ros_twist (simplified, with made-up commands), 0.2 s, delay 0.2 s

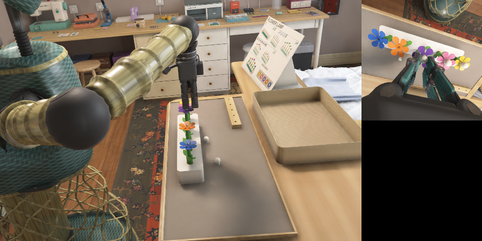R 604 -145 202, 0 0 -100, 0 100 0, 17. Base. Camera 615 -1110 673, -4 87 -49, 100 0 -9

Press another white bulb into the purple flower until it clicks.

twist: {linear: {x: 0.000, y: 0.000, z: -0.002}, angular: {x: 0.01, y: 0.00, z: 0.00}}
gripper: {position: 0.030}
cmd_vel: {linear: {x: 0.000, y: 0.000}, angular: {z: 0.00}}
